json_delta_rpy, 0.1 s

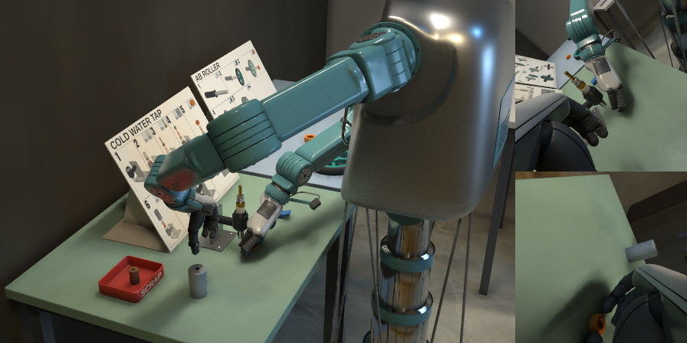R 345 136 -2, 39 -1 -92, 4 100 1, 17, tips 17 25 106, 17 69 107, 6 43 74. L 361 320 122, 0 0 -100, -8 100 0, 51, tips 15 -14 124, 21 -80 125, 4 -80 125. Base. Camera -300 1354 886, 41 -80 -44, -89 -45 -1

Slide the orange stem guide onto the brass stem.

{"right": {"rotation": {"roll": -0.2, "pitch": 0.1, "yaw": 0.0}, "grip": 0.12}, "left": {"grip": 0.54}}
